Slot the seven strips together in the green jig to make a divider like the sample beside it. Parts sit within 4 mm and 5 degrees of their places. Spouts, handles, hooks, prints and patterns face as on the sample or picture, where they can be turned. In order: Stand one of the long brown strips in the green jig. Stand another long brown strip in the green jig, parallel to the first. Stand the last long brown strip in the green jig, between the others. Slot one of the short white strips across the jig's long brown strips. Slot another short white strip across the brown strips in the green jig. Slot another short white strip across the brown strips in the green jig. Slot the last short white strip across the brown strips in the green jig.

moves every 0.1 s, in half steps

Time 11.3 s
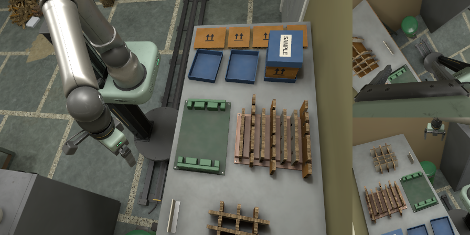C561 R421660303491598485422502562110e403583397

R500500500500500500482
R508502502
R522506505500500500483
R544514510497498502500
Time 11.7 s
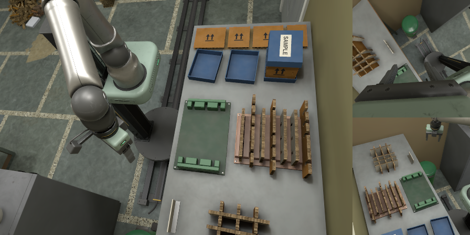C561 R425661304490598485421502562075e404583397

R566522516494494506482
R583526520491490508500
R591530519487486510482
R592530521485486509500
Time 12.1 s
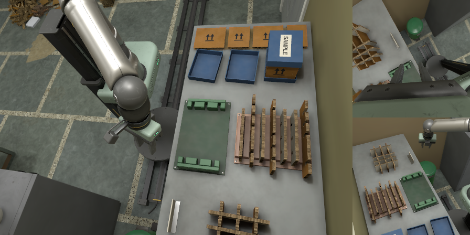C561 R443667308485596476416501555039e407583396

R595532521485486509482
R592534521485486509500
R592536521485486509500
R592536521484486508500
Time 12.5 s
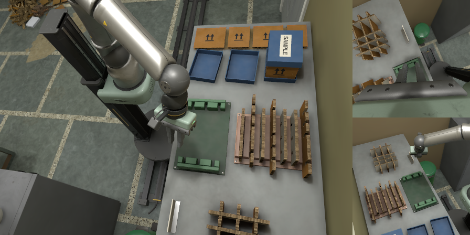C561 R464675313482591463411501546021e415585394

R594538520482486509500
R591540519482486509500
R593542518484486508500
R591542519483486506500
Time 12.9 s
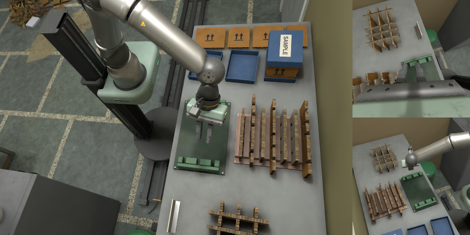C561 R485684317481584449407500536021e428590390

R589544518483486506500
R589546518483486506500
R589548518483484506500
R586550518483486503500
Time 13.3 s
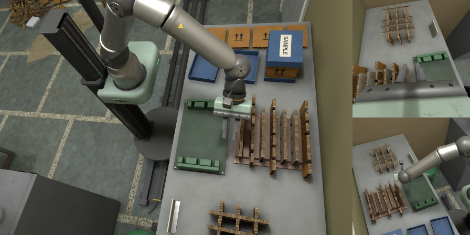C561 R505694321483576437403500525021e444598388

R581550518483486503500e569548498
R573548516486488504500
R562542513489492502500
R543532509
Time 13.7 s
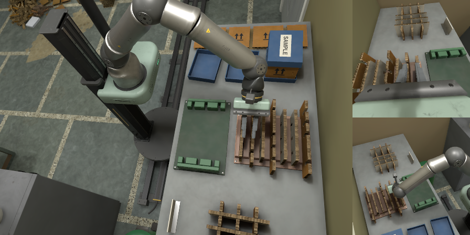C561 R520704324487569429402500518021e458608388

R528522507
R514510503
R507504503500498500500
hold
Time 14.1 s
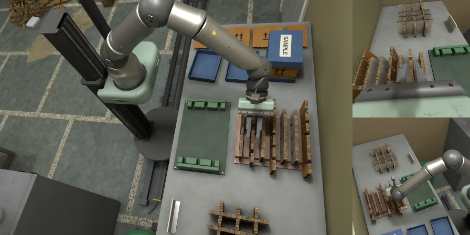C561 R523707325487569428402500517021e462611388

hold
R499502498
R500512500
R501524502
R502538503
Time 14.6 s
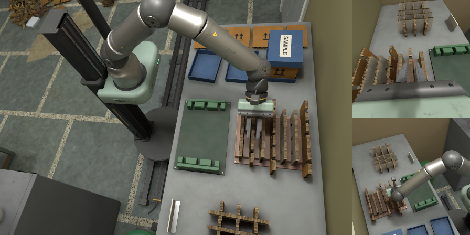C561 R523709325487569428401500517021e463612388

R500546504
R499536503
R500522500
R500510500
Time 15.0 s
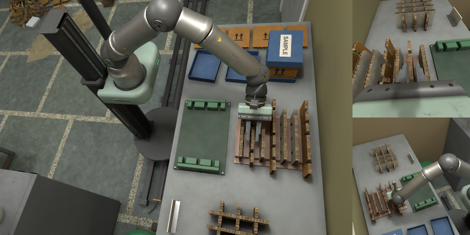C561 R523717326487569428402500517021e466616388

R500506500
hold
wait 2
R501500502
R503500501500500500487
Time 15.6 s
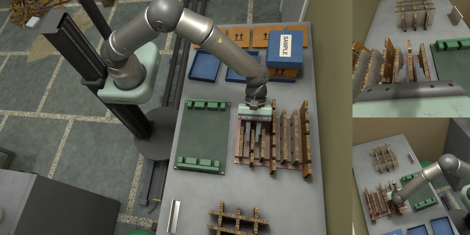C561 R523718326487569428402500517021e466617388

hold
hold
hold
R500498500
R500488500
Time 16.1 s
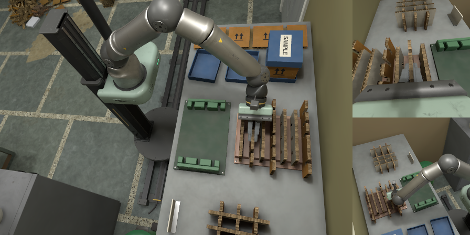C561 R523718326487569428402500517009e466617388

R500472500
R498446501
R498422501
R491416501
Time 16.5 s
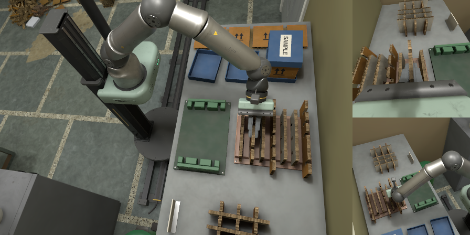C561 R523706326487569428401500517009e462611389

R480424498
R453444501
R425466504
R408486503e438452510
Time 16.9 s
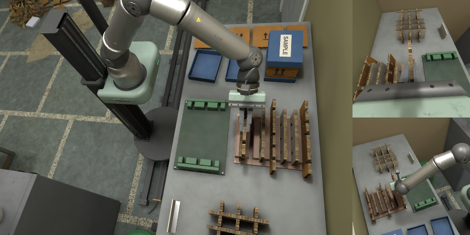C561 R513694326487569428401500517009e450601392

R405502502
R408522503
R416538505
R442548501
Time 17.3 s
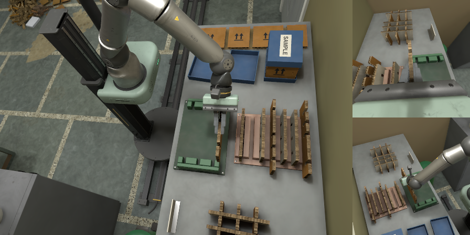C561 R493698327488569428401500517009e441594394

R469552500
R487542501
R496524500
R498510501
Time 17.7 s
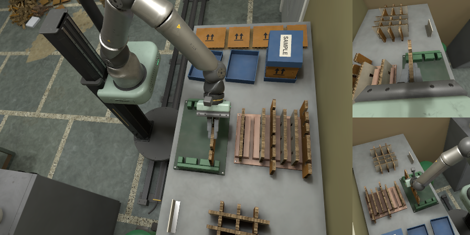C561 R488706327487569428401500517009e444596393

R500506500
hold
hold
hold
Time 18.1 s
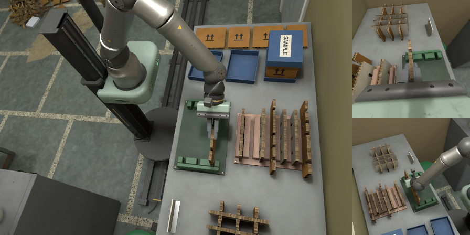C561 R488707327487569428402500517009e444596392

R501508502
R503516501
R503520501
R500522500
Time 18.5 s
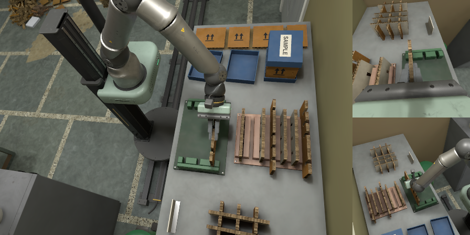C561 R489711327487569428402500517009e446598392

R500528500
R499536498
R499532498
R499522498
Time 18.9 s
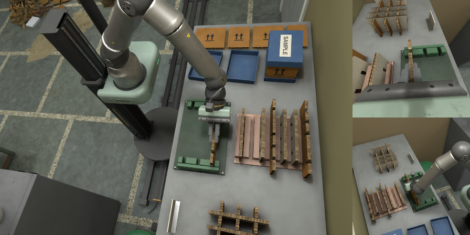C561 R488717327487569428402500517009e450601390

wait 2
R499502498
hold
R499502498500500500512
hold
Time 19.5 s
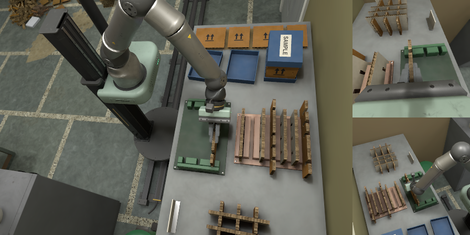C561 R488718327487569428402500517015e451602390

hold
hold
R501496502
R501484502
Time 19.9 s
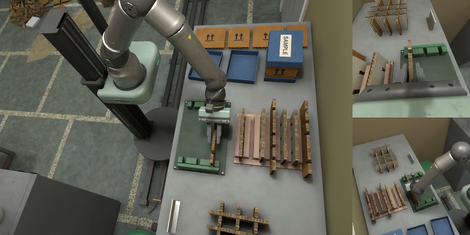C561 R488718327487569428402500517021e451602390

R500470500
R502452499
R509442499
R536450494
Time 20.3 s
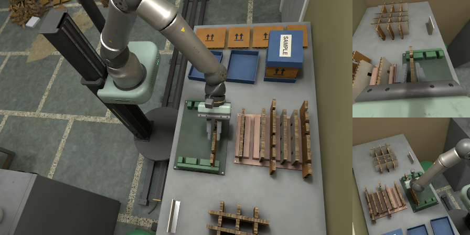C561 R489708327487569428402500517021e445597392

R568464489498500501500
R589482485
R601492485e547540478
R604498483497500499500e553548475
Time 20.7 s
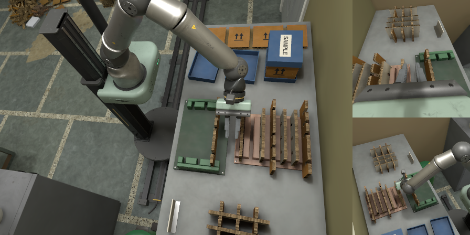C561 R508703324487568428402499517021e452602390

R604500483
R605502484
R603508484
R587522484497498499500
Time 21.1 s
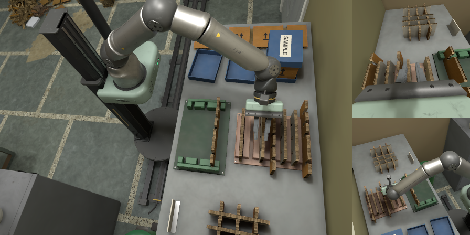C561 R531704321487568428402499518021e465616386

R565538488
R536548494
R512550497
R502538499
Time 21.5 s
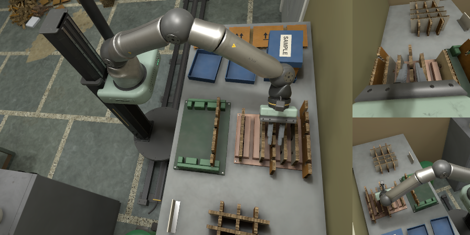C561 R540713319487567427401500517021e473628384

R500526500
R500514500
R500508500
hold
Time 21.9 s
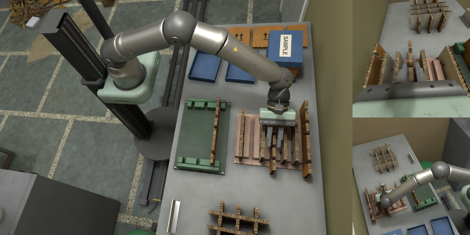C561 R540717319487567427401500517021e474629384

hold
hold
R500500500500500500486
hold
hold
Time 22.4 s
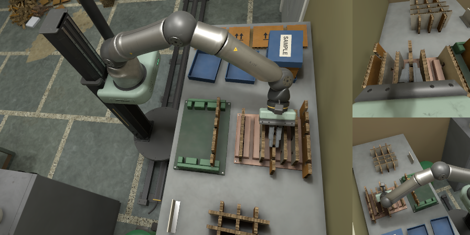C561 R540717319488567427401500517009e474629384

hold
R500490500
R500476500
R500452500
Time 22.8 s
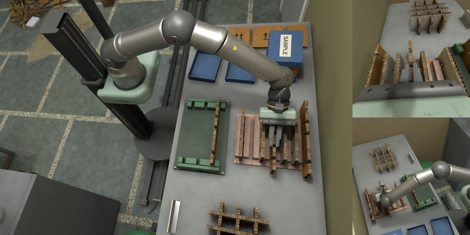C561 R540715319488567427401500517009e474628384

R500426500
R498414501500498500500
R497422502500494500500
R494444501500484500500
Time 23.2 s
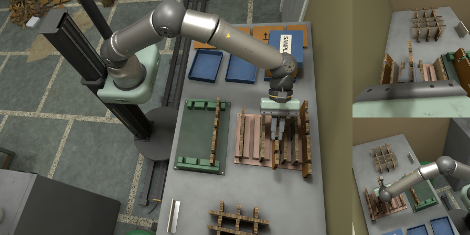C561 R540698319489567426401500514009e468619386

R490468504500472500500e455452499
R489482505500466500500
R491490505500462500500
R494496506500462500500
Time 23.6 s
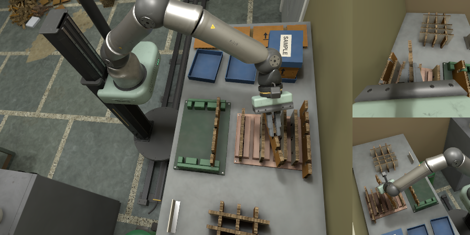C561 R538693320508567426401500490009e458609387

R493498507500462500500
R494498506500462500500
R494498509500464500500
R493500507500464500500
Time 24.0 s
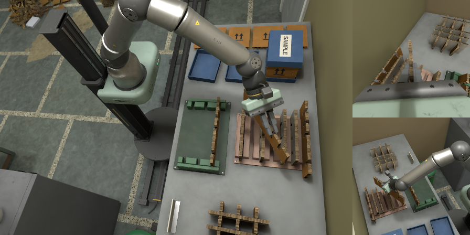C561 R537692322529566431408500462009e450602387

R493500507500462500500
R494500509502462499500
R494500509502462499500
R492500510500462500500
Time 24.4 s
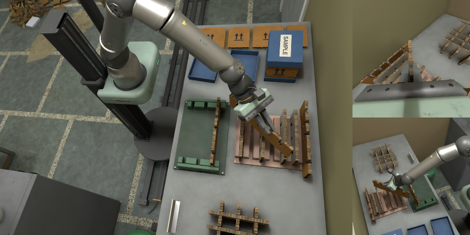C561 R535692324548567443423500436009e443597387

R489500509500464500500
R488502512500464500500
R488502512500462500500
R487500510500462500500
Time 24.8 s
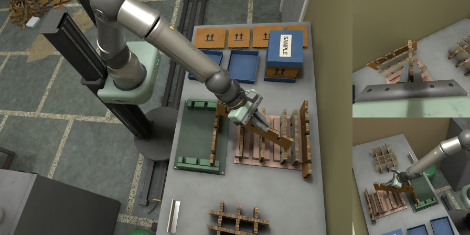C561 R532693326562567458444500417009e433595380

R488498512500462500500
R487498513500460500500
R485498514500462500500
R484498512500462500500
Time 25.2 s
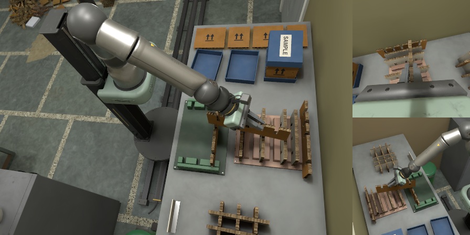C561 R529693329571567477470500405009e420598366

R485498514500462500500e451520450
R481500512502462499500e465516465
R481500514502462499500e475512478
R479500515500462500500e480510482
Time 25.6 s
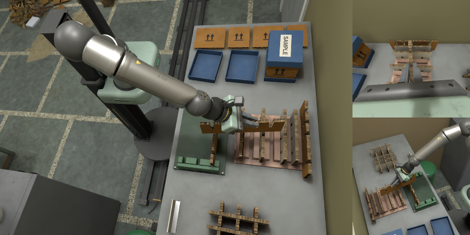C561 R525693332574567499499500400009e411602358

R477500516500462500500e488506488
R474500516500462500500e495506491
R473500517500462500500e494508490
R470502516500462500500e498508492
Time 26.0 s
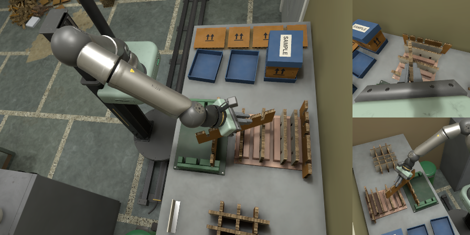C561 R519692336572567520528500404009e409603356

R470502516500462500500e505504497
R469500519500462500500e511502498
R465500519500462500500e512500500
R461500517500462500500e508504498
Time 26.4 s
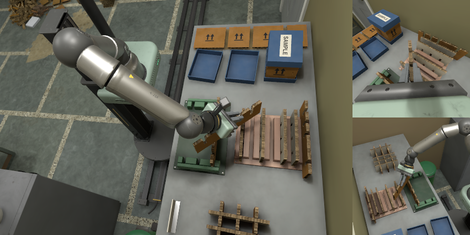C561 R512693340563567540554499416009e410603355

R459500518501462502500e509504499
R456500520501464502500e510502501
R453500522500462500500e507500500
R448500523500462500500e510498505
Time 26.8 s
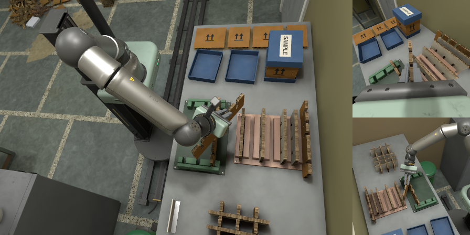C561 R502692344548567556576499435009e412604355

R444502523500462500500e508496505
R437500524500462500500e502494508
R430500527501462502500e505488516
R420500530501464502500
